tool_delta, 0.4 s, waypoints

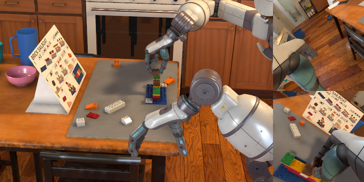R 96 835 1860, -1 100 -1, -100 0 6, 14, tips 21 33 153, 24 79 155, 9 55 79. L 75 739 1075, 0 100 0, 100 0 -6, 119, tips 21 13 152, 30 -130 154, 6 -130 154. Base. Camera 969, 0 45 89, 100 -1 0

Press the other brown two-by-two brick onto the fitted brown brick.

R506494520501500500486t502519495i503482494m500500500 L500500500 B500500500
